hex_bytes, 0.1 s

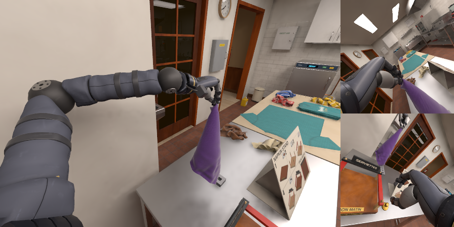R 470 434 71, -14 91 40, -29 -42 86, 34, tips 15 22 125, 24 71 126, 6 72 125, -10 40 66, -21 39 60. L 172 203 489, 48 82 30, -69 57 -44, 0, tips 14 -40 125, 24 -49 125, 6 -50 126, -10 -43 56, -22 -42 51. Base. Head 35 28. Camera 720, 0 47 88, 100 0 0

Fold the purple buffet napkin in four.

7FF7F17F8800800800A438008008008008008008008008008008008008008008008257F18147FF80C812FFF800800800800800800800800800800800800800800800800800806800800
